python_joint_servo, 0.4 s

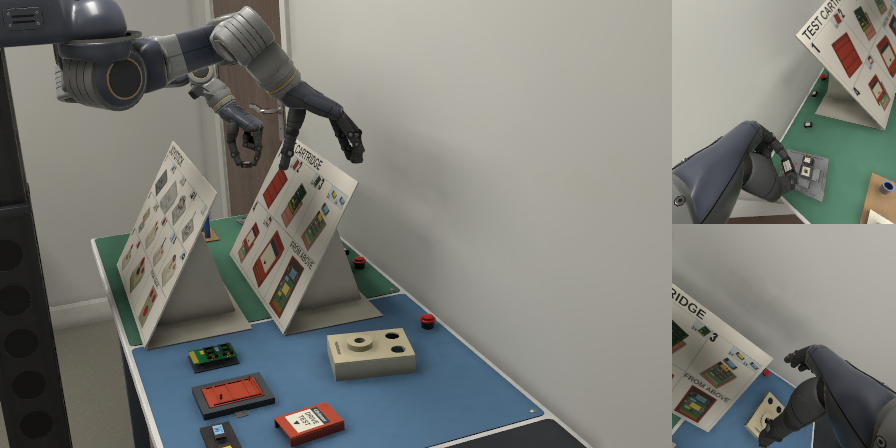R joints -28 96 77 124 -65 -100 -92, 392 -331 322, 0 0 -100, 100 0 0, 96, tips 15 -12 123, 21 106 124, 4 106 125, -13 107 122, -28 104 102. L joints 87 68 -94 101 89 -58 -25, 433 301 163, -7 -10 -99, -82 58 0, 13, tips 15 -28 124, 15 -67 125, 7 -45 63, -10 -42 57, -22 -41 52. Torso joints 652. Base. Camera -41 -1546 666, 33 88 -34, 93 -37 -4
right.servo_j([-0.484, 1.670, 1.347, 2.164, -1.128, -1.753, -1.601])
right.gripper.move(0.096)
right.move_thumb(0.015, -0.012, 0.123)
right.move_index(0.021, 0.106, 0.124)
right.move_middle(0.004, 0.106, 0.125)
right.move_ring(-0.013, 0.107, 0.122)
right.move_little(-0.028, 0.104, 0.102)
left.servo_j([1.521, 1.191, -1.645, 1.756, 1.550, -1.013, -0.433])
left.gripper.move(0.013)
left.move_thumb(0.015, -0.028, 0.124)
left.move_index(0.015, -0.067, 0.125)
left.move_middle(0.007, -0.045, 0.063)
left.move_ring(-0.010, -0.042, 0.057)
left.move_little(-0.022, -0.041, 0.052)
torso.move(0.652)
base.move(0.000, 0.000, 0.000)

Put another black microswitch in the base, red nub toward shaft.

right.servo_j([-0.483, 1.670, 1.347, 2.164, -1.128, -1.753, -1.602])
left.servo_j([1.325, 1.115, -1.603, 1.435, 1.721, -1.144, -0.891])
left.gripper.move(0.000)
left.move_thumb(0.015, -0.034, 0.123)
left.move_index(0.016, -0.060, 0.123)
left.move_middle(0.007, -0.044, 0.064)
left.move_ring(-0.011, -0.042, 0.057)
left.move_little(-0.021, -0.041, 0.052)
